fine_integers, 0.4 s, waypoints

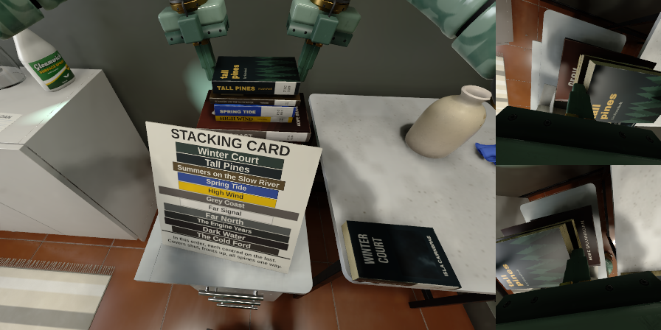R 657 -38 968, 0 16 -99, 8 -99 -15, 0. L 638 153 965, 2 -16 -99, 9 -98 16, 0. Base. Head 9 52. Camera 226 11 1186, 61 9 -78, 15 -99 0
65742,-3798,96847,-29838,-1135,-97,0,63837,15282,96499,29727,1425,150,0,0,0,0,1500,9002

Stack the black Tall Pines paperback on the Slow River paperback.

65451,-3043,96014,-29580,-1177,-42,0,63743,14604,95717,29486,1336,140,0,7,10,-1,1495,9001
